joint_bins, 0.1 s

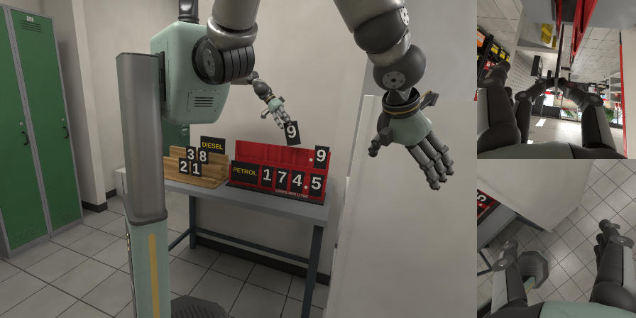R joints 16 142 -69 126 7 16 -159, 355 -563 382, 58 8 -81, 0 -100 -10, 126, tips 0 -75 145, 23 74 147, 0 74 147, -23 74 147. L joints 81 55 -81 105 -47 5 -6, 614 110 367, 34 -64 -68, 85 53 -7, 0, tips 0 9 144, 23 -78 145, 0 -6 145, -23 -85 143. Torso joints 891. Base. Camera -239 -831 529, 49 82 -28, 86 -50 4

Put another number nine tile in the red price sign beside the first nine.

128 128 128 128 128 128 128 255 128 128 128 128 128 128 128 128 128 128 128 128 129 120 127 119 127 127 127 0 128 128 128 128 128 128 128 128 128 128 128 128 128 128 128 128
